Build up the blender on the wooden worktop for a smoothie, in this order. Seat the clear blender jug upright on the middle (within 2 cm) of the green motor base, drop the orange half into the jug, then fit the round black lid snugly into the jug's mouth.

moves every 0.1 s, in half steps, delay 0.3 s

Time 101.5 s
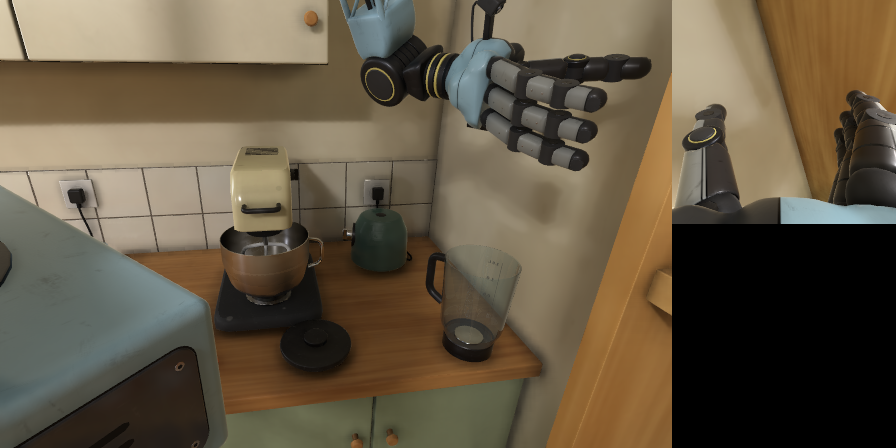C523 R574505358571507430432530433152t500408676i530590678m500590678r470590678e479406359

hold
R500502502506500496500
R500508506514502491500
R498514510531504479500
R497522518547506468500
R497528522559510460500
R495532526568514456500
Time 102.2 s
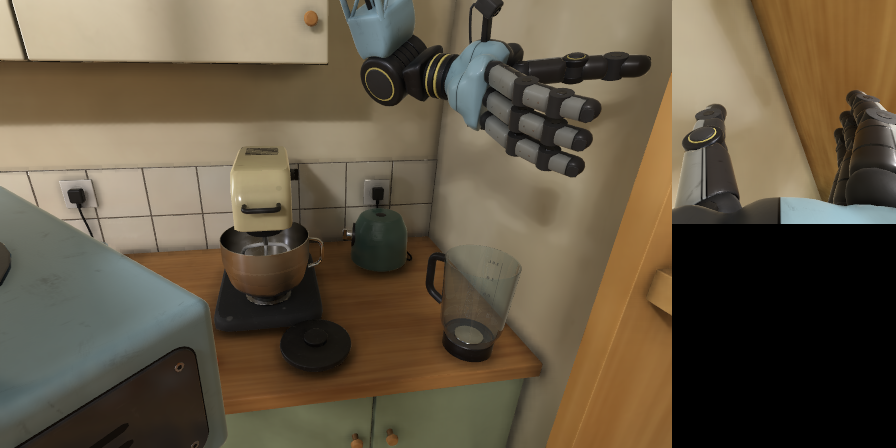C523 R574507358571509430433539437152t500408676i530590678m500590678r470590678e479406360

R495534528572516455500
R495534528572518455500
R495534528572522457500
R497534528574526457500
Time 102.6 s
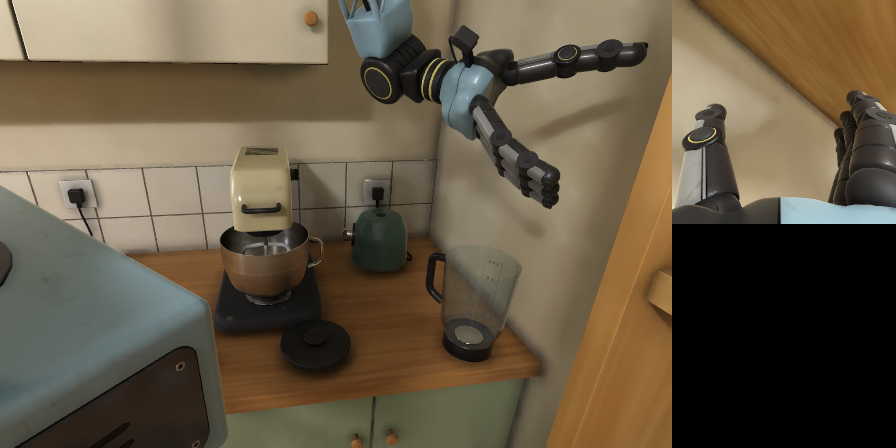C523 R573513364569520431448580471152t500408676i530590678m500590678r470590678e478407362

R497536528574528455500
R495536528574532457500
R495534530574536459500
R497534528573538461500
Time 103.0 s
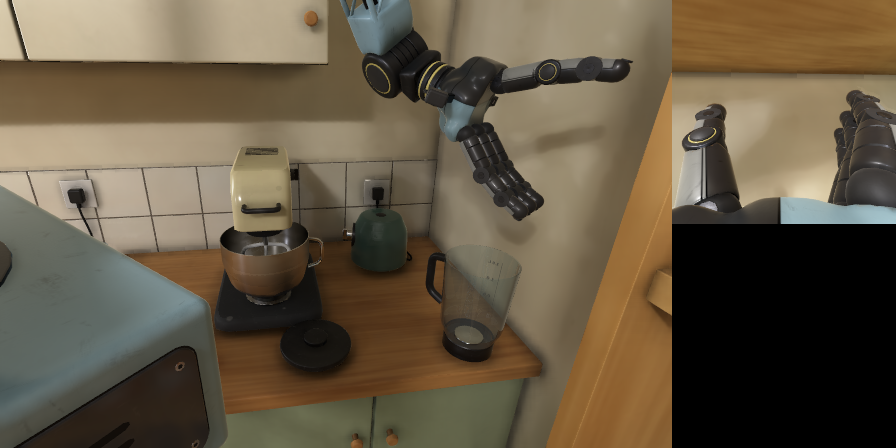C523 R572521370566534434480594528152t500408676i530590678m500590678r470590678e475409364

R497534528573542463500
R497534530571544465500
R497534532569548466500
R497536530569550468500
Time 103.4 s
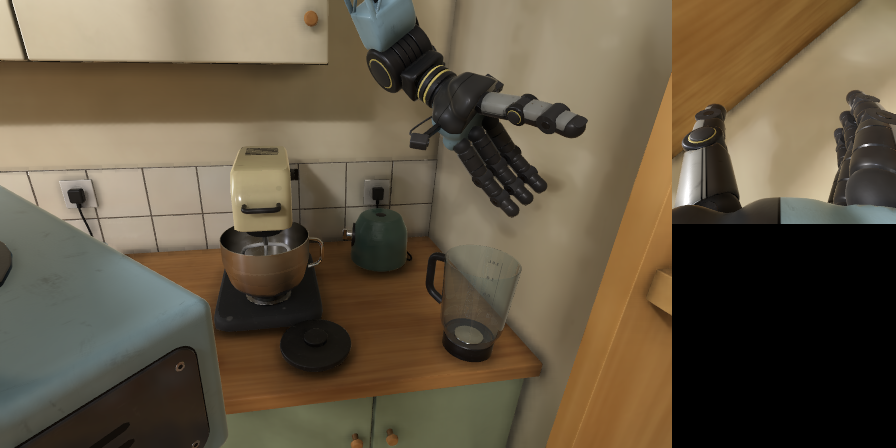C523 R571530377562550439522564574152t500408676i530590678m500590678r470590678e473410366

R497536530569552472500
R497536530569556474500e506496494
R499536532567558476500
R499538530567560480500
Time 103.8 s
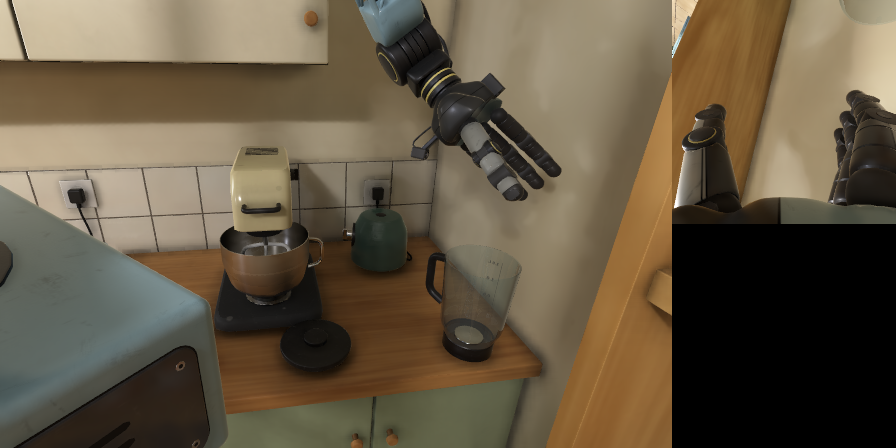C523 R570538384555565448562510578152t500408676i530590678m500590678r470590678e472411367

R497538532567560482500
R499536530565562484500
R501538530562564488500
R503538530562566490500
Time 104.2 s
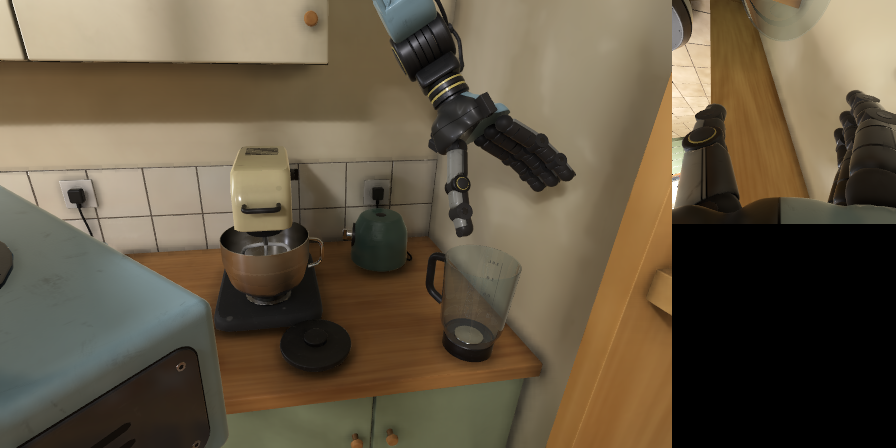C523 R569547391546580462587466535152t500408676i530590678m500590678r470590678e472411367

R503538532562566492500
R501536532562566494500
R503536532560566496500
R505536530558564496500
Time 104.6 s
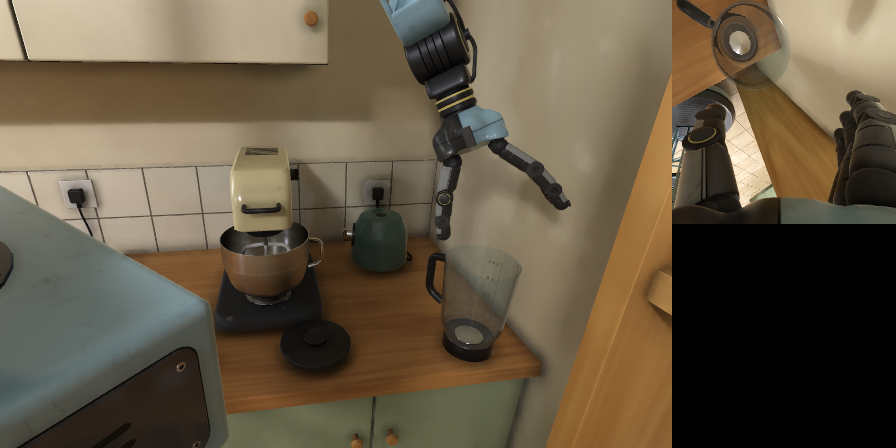C523 R569555399540590481585456471152t500408676i530590678m500590678r470590678e474412368

R505532528552558498500
R501528524544548500500
R501522518532536499500
R502514510522524499500
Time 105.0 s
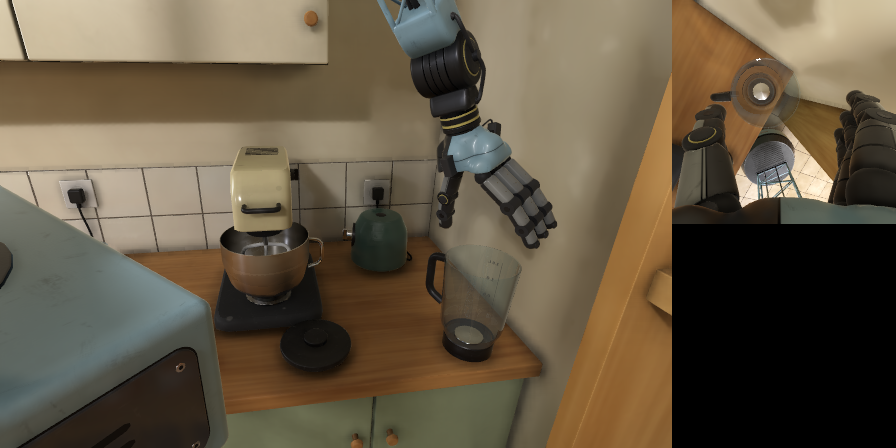C523 R570563407538592502555479419152t500408676i530590678m500590678r470590678e477414368

R498508506514514500500
R498502502506506500500
hold
hold
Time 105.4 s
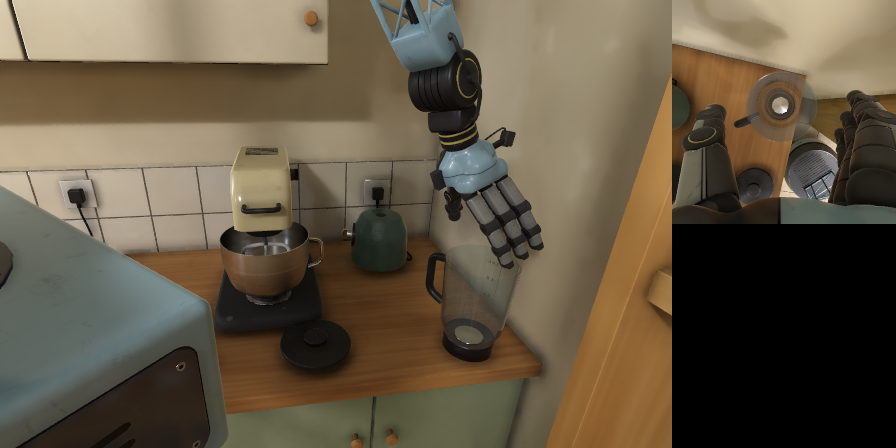C523 R571567411540591512532499405152t500408676i530590678m500590678r470590678e480415368

R502512500
R506526498
R508540500
R508550500
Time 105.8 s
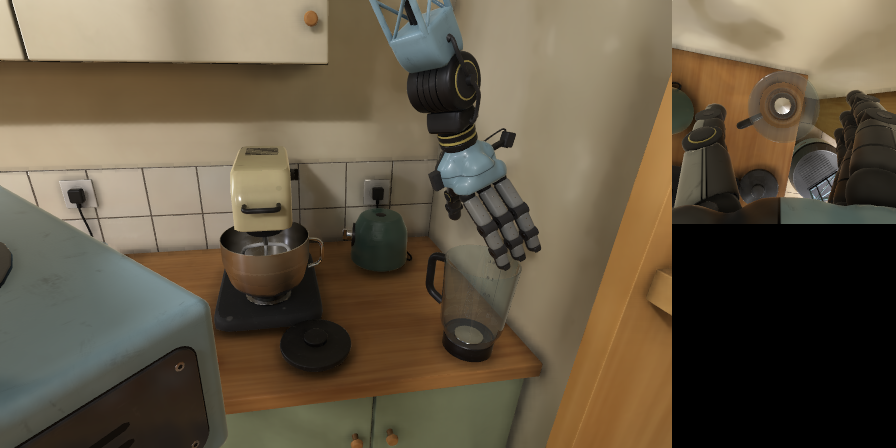C523 R571568411540591513530500405152t500408676i530590678m500590678r470590678e480415368

R504552500
R504546498
R500544498
R500542500
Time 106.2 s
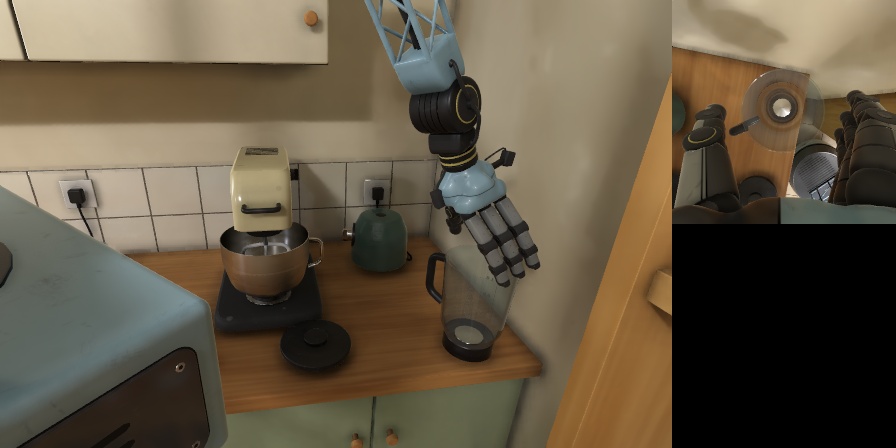C523 R572577411540591513530500405152t500408676i530590678m500590678r470590678e484420371

R500532500
R500522500
R498512498
hold
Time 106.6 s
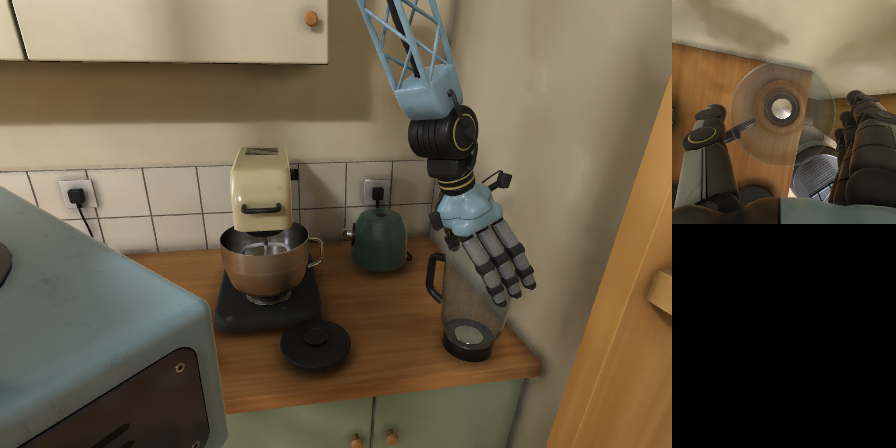C523 R573587411540591513530500405152t500408676i530590678m500590678r470590678e488427374

hold
Rt500501500i500498500m500499500r500498500
Rt500505500i500495500m500495500r500495500
Rt500508500i500492500m500492500r500492500
Rt500510500i500491500m500490500r500491500
Rt500510500i500490500m500490500r500490500
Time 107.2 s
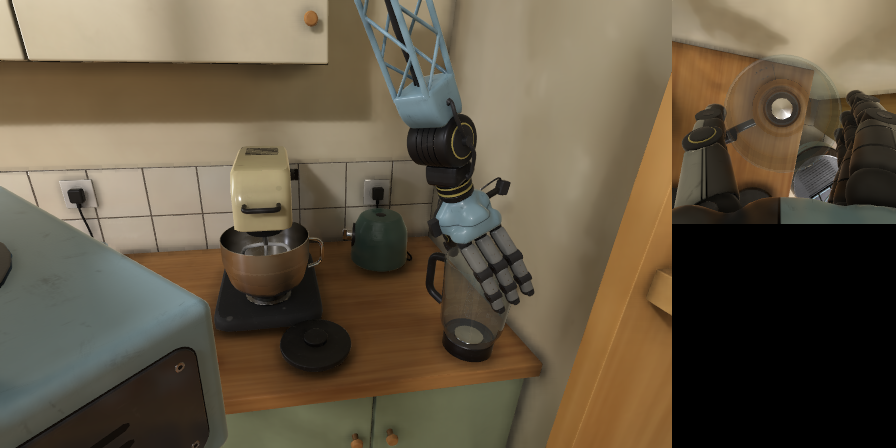C523 R572589411540591513530500405152t500408676i530590678m500590678r470590678e490429375

Rt500509499i500490499m500490499r500490499
Rt500502500i500489500m500490500r500489500
Rt500494500i500490500m500502500r500490500
Ri500501500r500489500
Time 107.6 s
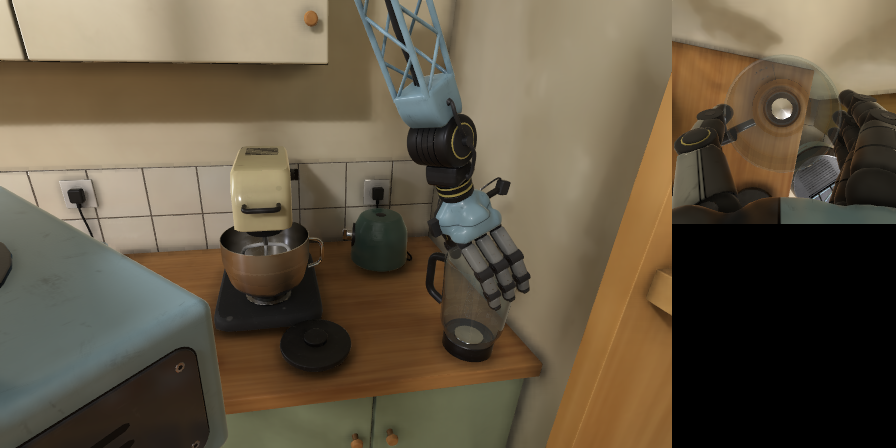C523 R572589411540591513530500405136t500418676i530578679m500578679r470578679e490429375

Rt500502501i500501500m500498501r500501500
Rt500517503i500496501m500491501r500499501
Rt500528504i500488501m500485502r500493501
Rt500532503i500483501m500482502r500486501
